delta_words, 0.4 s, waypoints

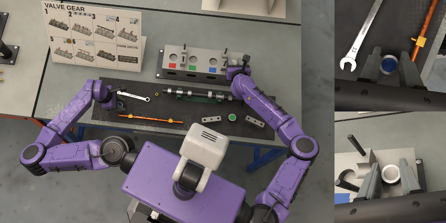R 299 1346 670, 0 57 82, 100 0 0, 33. L -202 1417 492, 39 92 2, 5 0 -100, 33. Base. Camera 1448, 0 95 31, 100 0 0

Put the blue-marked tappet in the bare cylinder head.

R down 4 close 33 L right 0 tipaway 0 close 10 B500500500
